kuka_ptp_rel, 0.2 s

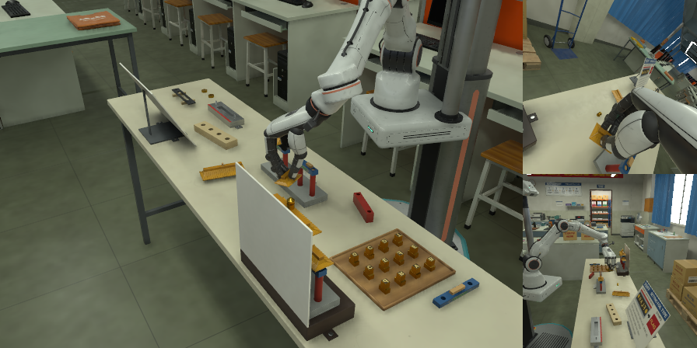R joints -53 39 77 -64 90 82, 548 430 135, -4 -2 -100, 72 -69 -1, 7, tips 21 50 177, 33 79 178, 8 78 179, -14 60 80, -31 59 73. Torso joints 476. Base. Camera 788 1483 781, -14 -84 -52, -98 18 -2

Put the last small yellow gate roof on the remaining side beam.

PTP_REL {A1 0.23, A2 -5.04, A3 6.33, A4 1.85, A5 -6.96, A6 -3.02}
GRIP(0.0)
